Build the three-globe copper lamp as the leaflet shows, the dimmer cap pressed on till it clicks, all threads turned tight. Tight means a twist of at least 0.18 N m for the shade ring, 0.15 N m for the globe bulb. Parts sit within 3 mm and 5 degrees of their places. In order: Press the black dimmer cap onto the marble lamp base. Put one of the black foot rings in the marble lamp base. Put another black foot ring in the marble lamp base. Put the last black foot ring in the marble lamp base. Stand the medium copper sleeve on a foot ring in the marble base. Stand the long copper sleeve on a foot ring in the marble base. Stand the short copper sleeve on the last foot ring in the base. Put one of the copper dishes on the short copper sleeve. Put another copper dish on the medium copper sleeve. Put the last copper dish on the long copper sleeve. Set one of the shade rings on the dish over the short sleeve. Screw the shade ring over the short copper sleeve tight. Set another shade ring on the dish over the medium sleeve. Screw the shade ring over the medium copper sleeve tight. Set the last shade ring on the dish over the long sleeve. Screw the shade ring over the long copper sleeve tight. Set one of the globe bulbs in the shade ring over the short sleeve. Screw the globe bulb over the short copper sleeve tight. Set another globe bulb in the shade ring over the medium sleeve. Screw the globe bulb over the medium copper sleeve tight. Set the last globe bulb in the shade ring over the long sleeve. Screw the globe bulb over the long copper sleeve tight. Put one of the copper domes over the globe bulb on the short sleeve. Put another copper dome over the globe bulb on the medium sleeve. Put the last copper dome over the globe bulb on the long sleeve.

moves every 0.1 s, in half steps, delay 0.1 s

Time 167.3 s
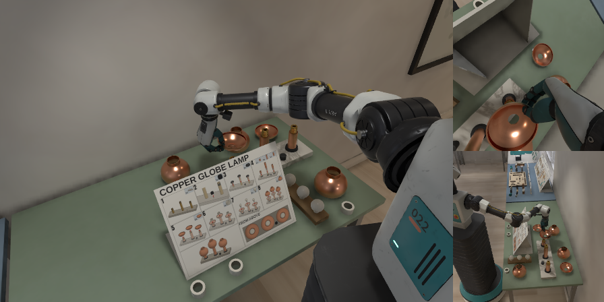C539 R489666462545582535434557451000t515541624i524553625m506554625r490543556l478542551e550599425

hold
hold
hold
hold
hold
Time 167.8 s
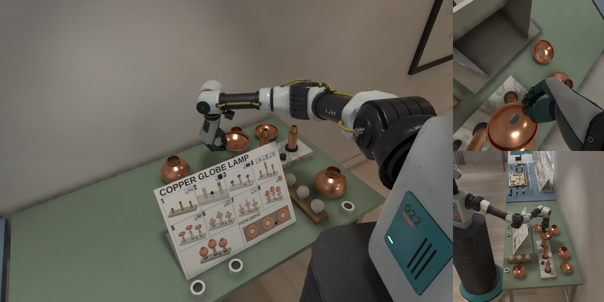C539 R490667464546582533433557452000t515541624i524553625m506554625r490543556l478542551e552600424

hold
hold
R496502495500504500500
R489510488500510500500
R480522480500518500500t503510497
